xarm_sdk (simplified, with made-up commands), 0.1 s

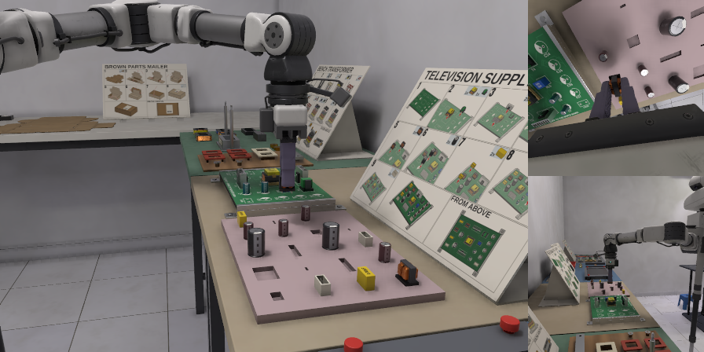R 705 86 92, 0 0 -100, 4 -100 0, 16. Base. Camera 659 -623 279, 1 97 -25, 100 -1 0
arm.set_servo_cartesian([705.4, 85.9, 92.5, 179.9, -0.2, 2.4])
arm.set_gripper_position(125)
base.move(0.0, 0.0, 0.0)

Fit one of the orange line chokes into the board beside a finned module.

arm.set_servo_cartesian([711.5, 152.7, 91.5, 179.9, -0.2, 24.9])
arm.set_gripper_position(3)
base.move(0.0, 0.1, 0.0)
